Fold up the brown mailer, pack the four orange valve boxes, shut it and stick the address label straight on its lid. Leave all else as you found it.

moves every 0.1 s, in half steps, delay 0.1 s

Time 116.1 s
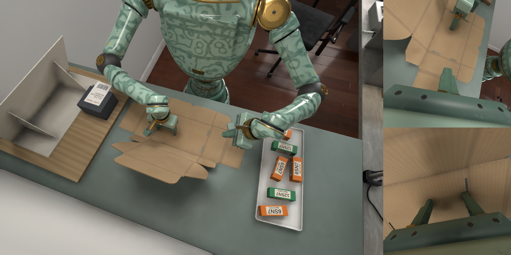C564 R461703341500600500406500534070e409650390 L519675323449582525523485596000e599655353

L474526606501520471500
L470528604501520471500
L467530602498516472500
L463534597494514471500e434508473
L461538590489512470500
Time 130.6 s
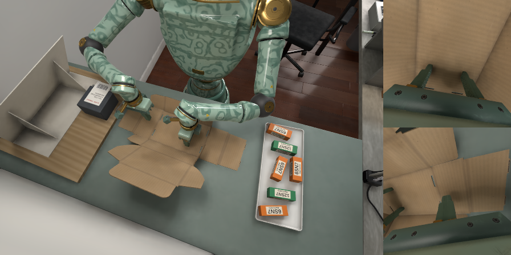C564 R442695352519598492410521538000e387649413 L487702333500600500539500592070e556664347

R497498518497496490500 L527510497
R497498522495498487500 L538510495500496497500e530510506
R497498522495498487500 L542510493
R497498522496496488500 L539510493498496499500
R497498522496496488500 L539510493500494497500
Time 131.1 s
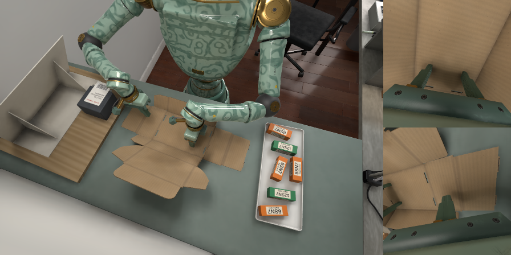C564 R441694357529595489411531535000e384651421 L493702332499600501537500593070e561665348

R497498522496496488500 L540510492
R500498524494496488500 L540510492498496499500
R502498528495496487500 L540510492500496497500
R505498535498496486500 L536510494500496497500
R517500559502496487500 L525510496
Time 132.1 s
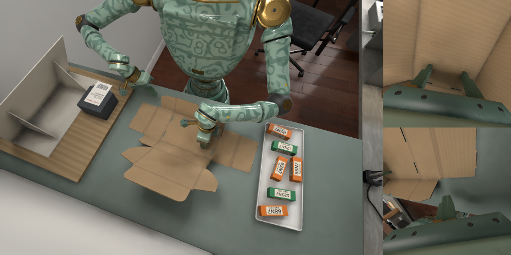C564 R449694385550587493418549528000e377648445 L503702330499600501533500594070e572664348

hold
hold
R518500516515498493500 L506512499
R539500525525498489500 L506516499
R562502502519498494500
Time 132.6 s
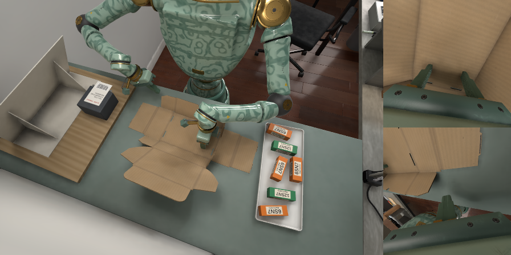C564 R452694389553585500419550531000e377648446 L503702330500600500533500594070e572664348

R573504473506502499500
R544502445488508506500e531540453
R504498429476514510500
R482494421473518510500
R485490418476516510500
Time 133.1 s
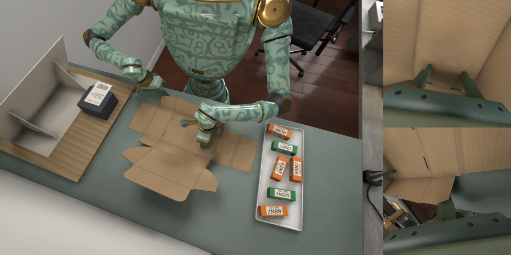C564 R461694378550586492420550534000e383657434 L503702330500600500533500594070e572664348

R505490417485510507500
R536486422
R560492437
R571504455
R575518480
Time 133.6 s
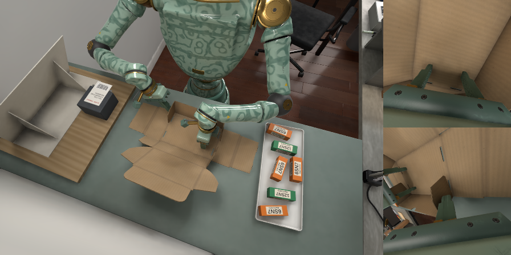C564 R468692360546587481420550534000e389659420 L503702330500600500533500594070e572664348

R574526499
R547520506e532530493
R512506504498500499500
R471488496498500496500
R440474492497500493500
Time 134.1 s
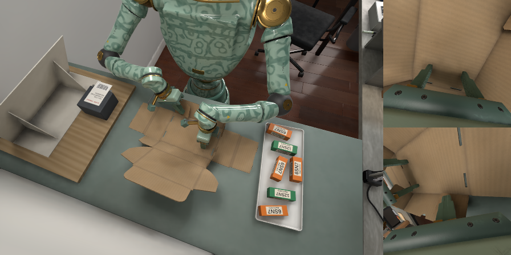C564 R479695360546586481420550534000e399665414 L503702330500600500533500594070e572664348

R424476500495500489500
R420486512494500488500
R418498508492502487500
R419504494490502486500
R417510485490502486500
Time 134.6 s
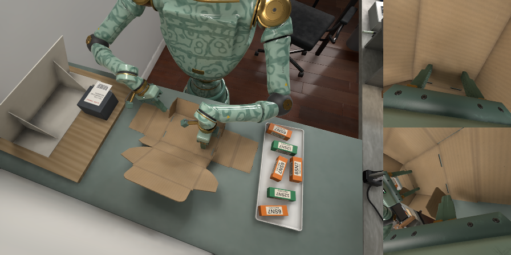C564 R458691360555580475427560531000e386659429 L503702330500600500533500594070e572664348

R421510483492502487500
R450506487495502494500
R485504494
hold
R501500498500500500500
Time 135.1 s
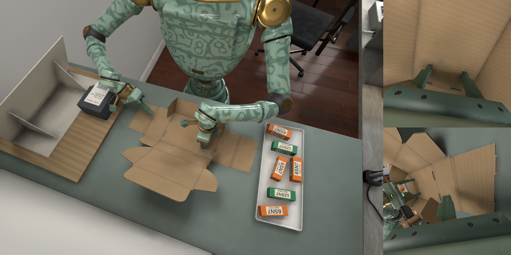C564 R445693358560574471431567529000e382656439 L503702330500600500533500594070e572664348

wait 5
R502502497
hold
R501500498
hold
hold
R474498464497502498500e506508487
R446498427493504495500
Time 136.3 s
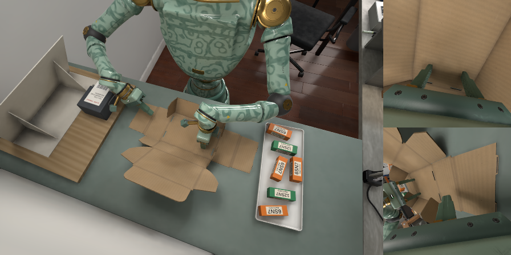C564 R446693358560574470432567529000e382656439 L503702330500600500533500594070e572664348

R435498412492506494500
R436498410492506494500
R442500410491506496500
R452502405491508496500
R476506402491508496500
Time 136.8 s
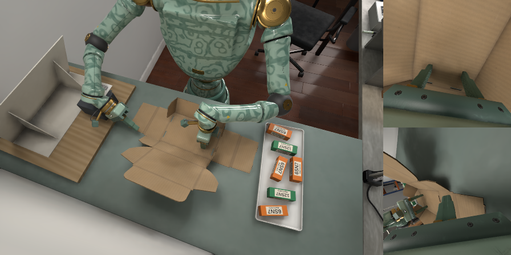C564 R431693336562569463436572527000e386658428 L503702330500600500533500594070e572664348

R505510410491508496500
R535512454492508497500
R555510502493508500500
R556504542492510501500
R549498562490510503500
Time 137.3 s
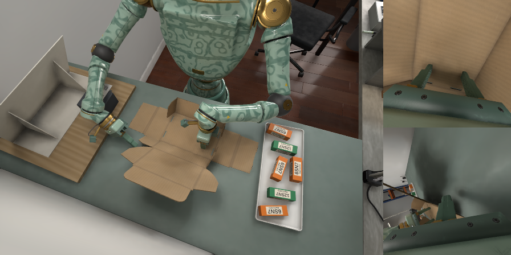C564 R434695321562564454440576526000e393662418 L503702330500600500533500594070e572664348

R550496567492510504500e488518572
R553486557494510505500e495516555
R565480536496508509500
R575476512497508510500
R579486489499506512500
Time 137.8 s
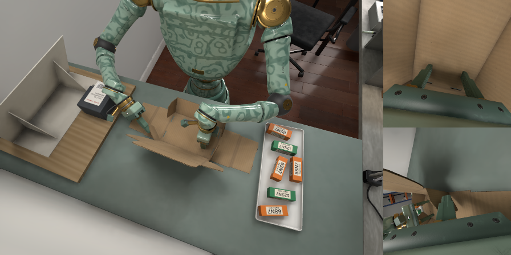C564 R445693336555563445439575526000e391666433 L503702330500600500534500594070e572664348

R576500473497506510500
R563520456496508512500
R550534450498508513500
R528528464497506510500
R505510489501502506500
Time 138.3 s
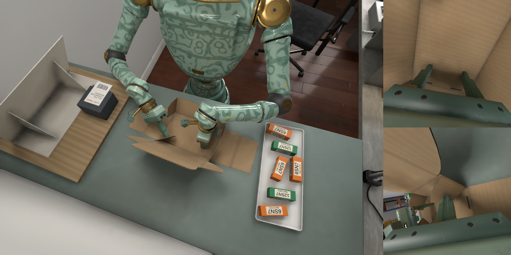C564 R464693330544567440433569528000e403673421 L503702330500600500534500594070e572664348

R475484524512496511500
R454468548522490518500
R445474547529486521500
R443488538532486520500
R439496548531490522500
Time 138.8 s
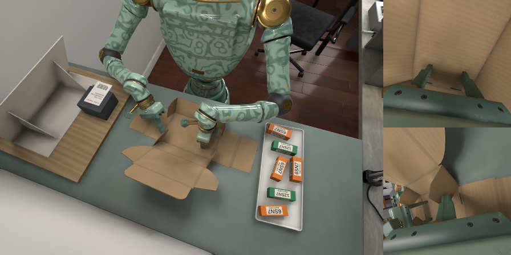C564 R460691334537577448425558532000e397666417 L503702330500600500534500594070e572664348

R435502564533492523500
R435504574533492523500
R431504576531494525500
R424504576531494525500
R415506572531496525500
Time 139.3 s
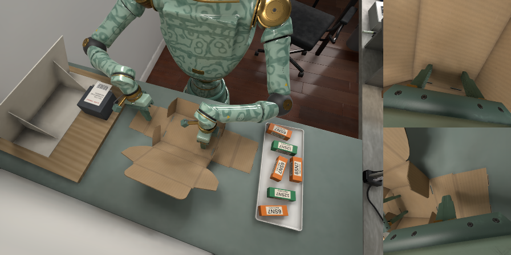C564 R442690351521595476412529538000e386653419 L503702330500600500534500594070e572664348

R409514566530498526500
R411524557529498525500e478476528
R437546537518498516500
R472564515
R492556504503500502500
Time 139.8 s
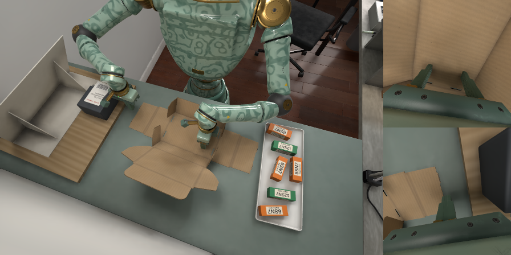C564 R421696366501600499408501539000e379646426 L503702330500600500534500594070e572664348

R497534500
R500514500
R501504498
hold
hold
R507504493 L503518500
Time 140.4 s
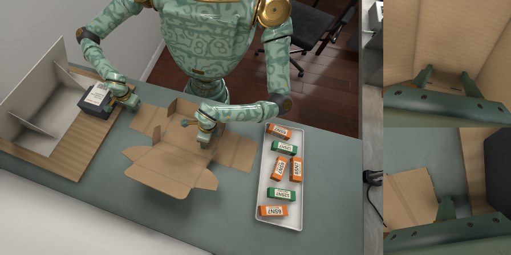C564 R420703367500600500408500539000e380649427 L503702330500600500534500594070e572664348

R514502488
R518500481 L503520500
R517500483
R511500488
hold
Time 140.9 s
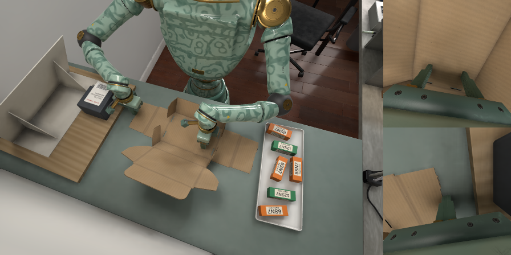C564 R423703365499600500408499539000e382650424 L503702330500600500534500594070e572664348

hold
R505488493
R506478495
R507472493
R512470494
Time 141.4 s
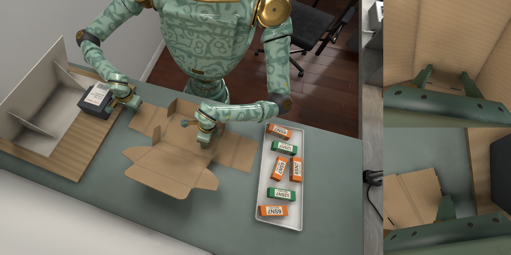C564 R423701364499600500408499539000e382649423 L504702330500600500533500594070e572664348

R516462492
R521458491
R532454486
R541456480498500496500
R544472480495500489500
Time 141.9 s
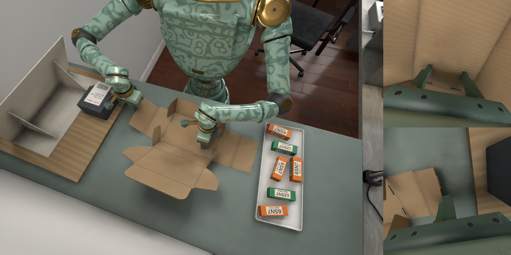C564 R428690362499600500408499539000e381643418 L504702330500600500533500594070e572664348

R541492480492500480500e511522498
R536504484488500472500
R526504487485500465500
R520506489484500464500
R516510492485500465500
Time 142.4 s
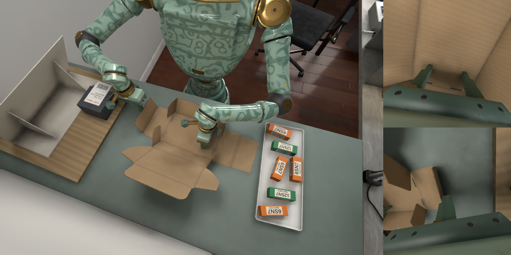C564 R436688359518598493410519538000e383647419 L504702330500600500533500594070e572664348

R513528492490500476500
R512550494494500488500
R512564494500500500500
R509564494503500507500
R512544494503500507500
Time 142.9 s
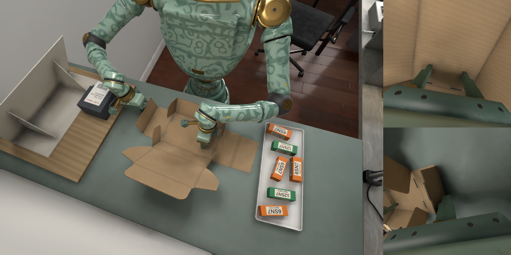C564 R439699358534593486414536536000e384656427 L504702330500600500533500594070e572664348

R509516494
R510492497e505504493
R510478500500500500500e501498496
R513468502499500494500
R520460502497500490500
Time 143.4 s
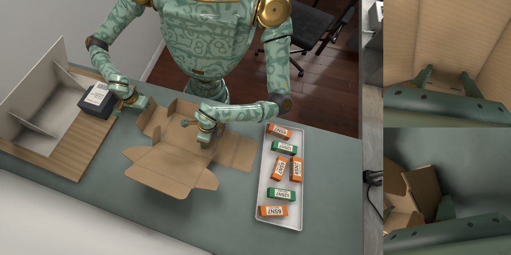C564 R441700357531594486413534537000e386658426 L504702330500600500533500594070e572664348

R530452499494500484500
R540446496493500483500
R549448493497500490500
R553450491502498501515
R548456487508498513500
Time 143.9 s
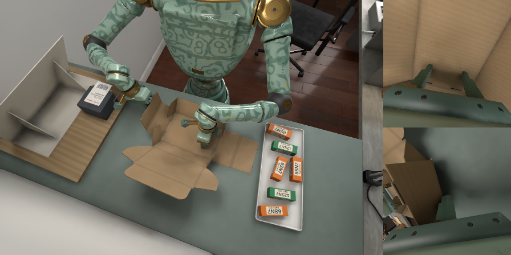C564 R450687357540590482417544535000e386656424 L504702330500600500534500594070e572664348

R538464488512500521500
R521480491508500516500
R506492495503500507500
hold
hold
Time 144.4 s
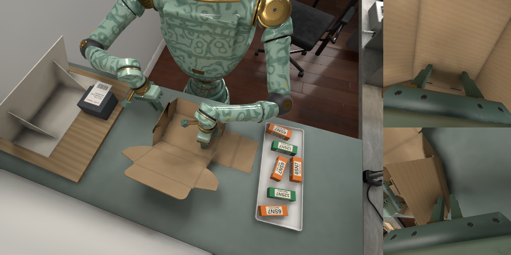C564 R457680355530595487413532537015e389649409 L504702330500600500534500594070e572664348

hold
hold
hold
R498502496
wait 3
L493478503500500500540
L483436503500502500500e487458466
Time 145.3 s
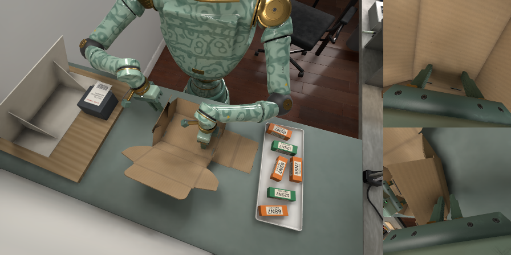C564 R456680355530595487413533537015e389649409 L504702330500600500534500594070e572664348

L478404504500504500500e482434453
L485398504500506500500e487422452
L516416487e517422463
L549436469500502500500e548432478
L574460454e567458496
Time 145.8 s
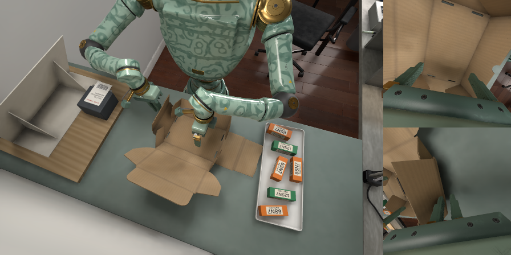C564 R456680354530595487413533537015e389649409 L500683331500600500537500593110e571647338

L580480453e566482507
L552494471
hold
hold
hold
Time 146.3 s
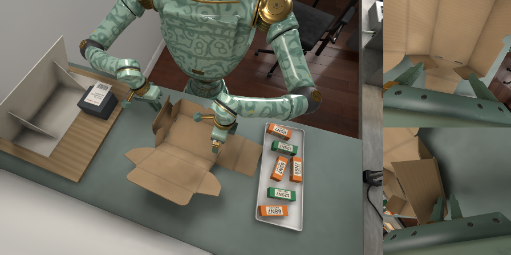C564 R456680354530595487413533537015e389649409 L516676321500600500538500593110e583642338

L502500501
L504502501500502500500
L522514501500504500500
L539526501500506500500
L530528502
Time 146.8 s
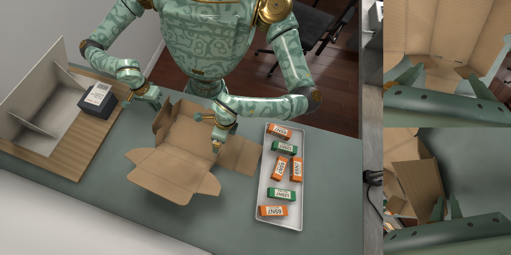C564 R456681354530595487413533537015e389649409 L517677321500600500539500592110e585642339

L512524501
L498516499
R500500500 L496516499501500498481
L494518501
L496520502503500500471
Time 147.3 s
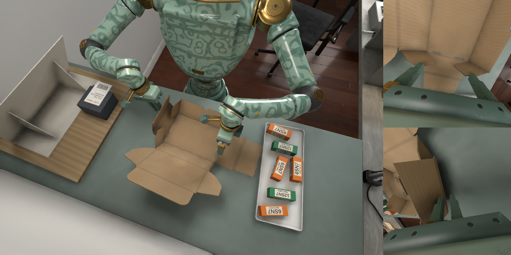C564 R456680355530595487413533537015e389649409 L521681321500600499540501591101e588645341

L497520505
L498520503503500500484
L497522505
L498518503501502498489
L498516506
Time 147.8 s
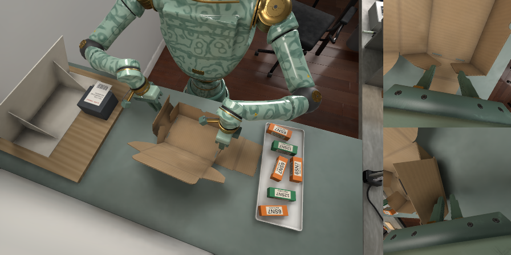C564 R456680354530595487413533537015e389649409 L520683321500600500540500592055e587647342

L498514503500500500492
L499512504
R502498501502500501535 L499508504500500500494
R506494499505500511500 L499506504e497512505
R511488495509500521540
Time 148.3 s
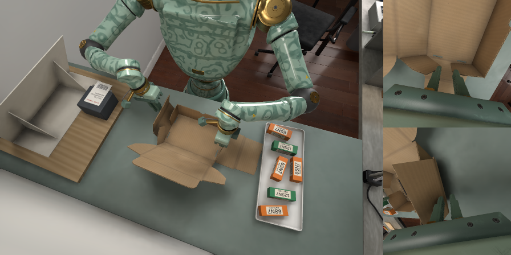C564 R456680354530595488413532537017e389648409 L520686321500600500541500591029e587649342

R521488491510500527520
R531490488512500528500
R534490487512500528500e554454428
R528490488511500525500
R519494494507500515500
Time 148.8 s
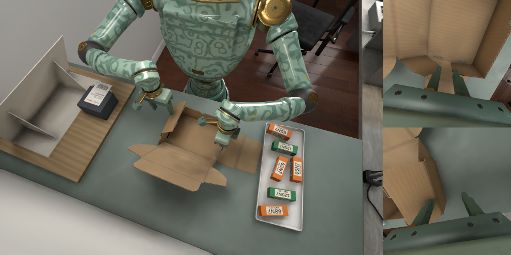C564 R462678352507600497408508539067e398637392 L520686321501600500541500591029e586650343

hold
hold
R500500500500500500500
L500500500
hold
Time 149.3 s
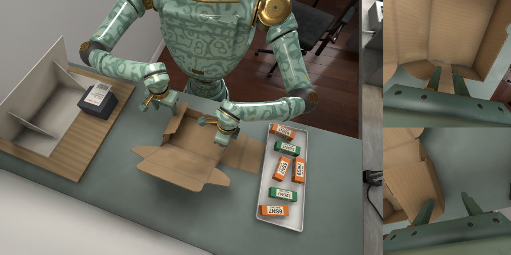C564 R464677351500600500408500539068e402633387 L519686321501600500541500591029e586650343

hold
hold
L504480501500496500500
L510460503500492500500
L518450506
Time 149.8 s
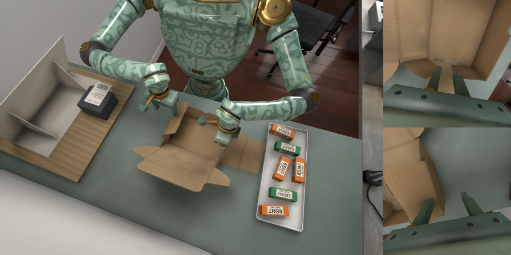C564 R464677351500600500408500539068e402633387 L520685321501600500540500592029e587649342

L523454509502498501500
L515470506
hold
hold
hold
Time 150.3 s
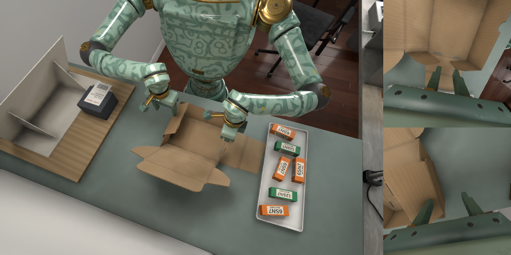C564 R464677351500600500408500539068e402633387 L523676322500600500538500593029e591641341

hold
L500500497500500500540
L500500493500500500540
L501500491500500500540
L499500492500500500526
L499502492
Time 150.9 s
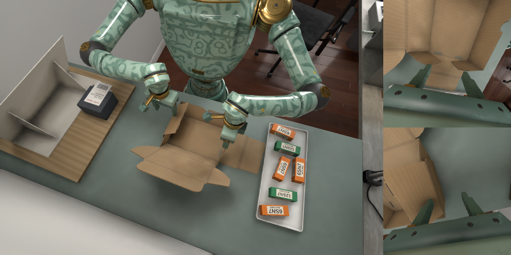C564 R464677351500600500408500539068e402633387 L523676321500600501538499593080e591641341

L499504492
L501514496
L500524500
L502526501e497528510
L500520503
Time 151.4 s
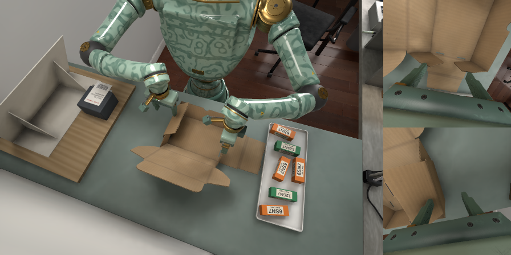C564 R464677351500600500408500539068e402633387 L523679319500600501538499593095e590643341

L501514506
L502516511501500498488
L502518514
L502516514503500500491
L500518510
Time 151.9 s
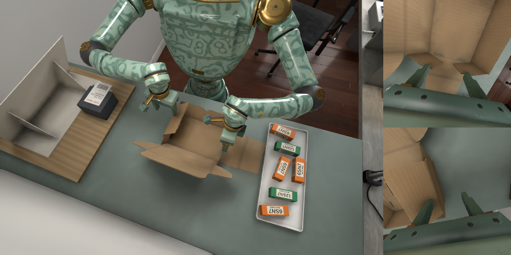C564 R464677351500600500408500539068e402633387 L524682321500600498537502593082e590646343

L500518507504502498485
L500520507
L499518504503500500488
L499520504
L499516504500500500492
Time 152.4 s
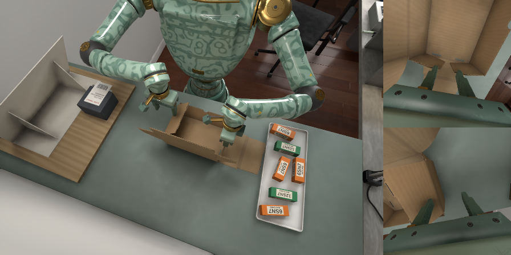C564 R464677351500600500408500539068e402633387 L523684322500600500537500593043e590648343

L499518504
L498516503501500498494
L499516504503500500500
hold
hold
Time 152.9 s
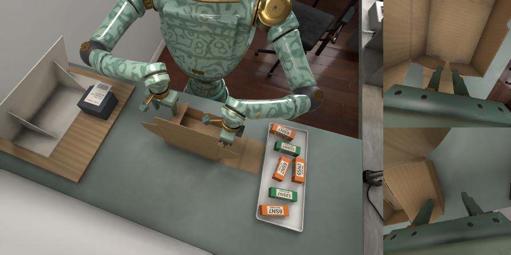C564 R464677351500600500408500539068e402633387 L523685322500600499537501593027e590649344

R524500490500498500500 L500510503
R545504481503496500500
R550518484513498495500
R541534495525500489497
R531542508536500484500e536536491
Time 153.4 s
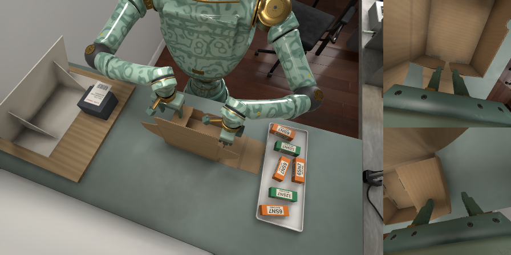C564 R471679348501600505407500537067e409634383 L523685322500600500537501593027e590649344

R526540516542500483478e533536494
R513540524540500489500
R496538527535500495485
R487528522523500499500
R486524512508500499490
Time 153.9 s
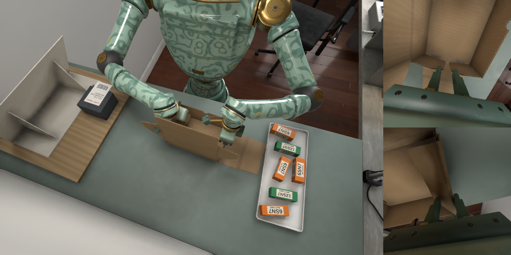C564 R475688353512592537407497538028e416640381 L523685322500600499537501593027e590649344

R488534506502500501487
R489548505
R493544503500500503496
hold
R497512500
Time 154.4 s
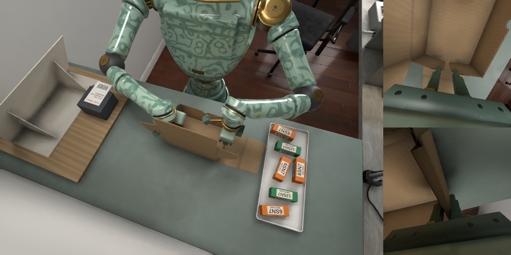C564 R473695354513590541407496538016e415645384 L523685323500600499537501593028e590649344

hold
hold
hold
hold
R497500500500498503497
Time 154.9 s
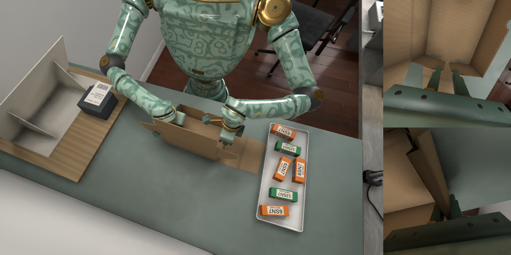C564 R473696354513591540407497538015e415645384 L523685323500600500538501593029e590649344

R494498501500498503497
R494496501502500501497
R496498502502500501497
R497500500500500503497
R497500500
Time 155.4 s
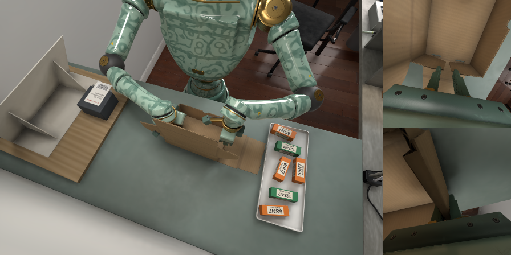C564 R473696354513590541407497537012e415645384 L523685322500600500537500593028e590649344

R497500500500500503497
hold
hold
hold
hold
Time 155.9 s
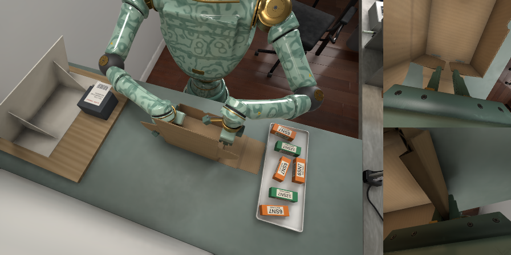C564 R473696355514591540407497538009e415645384 L523685322500600500537500593028e590649344

hold
hold
R497510500
R497518500
R497522500
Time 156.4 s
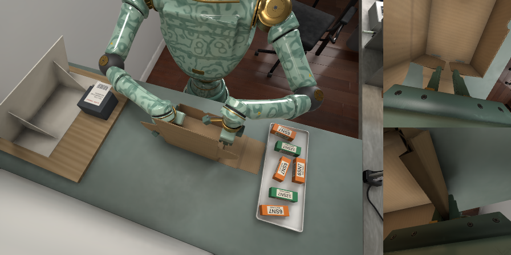C564 R473696355514591540407497538009e415645384 L523685322500600500538501593028e590649344

R497528500e512518504
R497532500
R497532500
R499534502
R499536502
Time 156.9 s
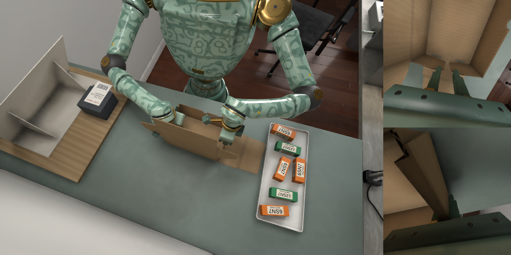C564 R473699354514591538407499538010e415648385 L523685323500600499537501593028e590649344

hold
R499530504
hold
hold
R501518506510500503497 L508482499503490500495
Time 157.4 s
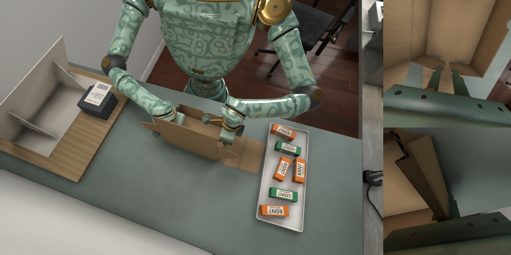C564 R473700354513592536407498537010e415648386 L523685323500600499537501593028e590649344

R501510506 L515458496503476500500
R501508506 L517460490500456500495
R498508506 L516480492500442500500
R490508510 L516496492500434500495e514484500
R479508512 L516502492500434500500e515490503
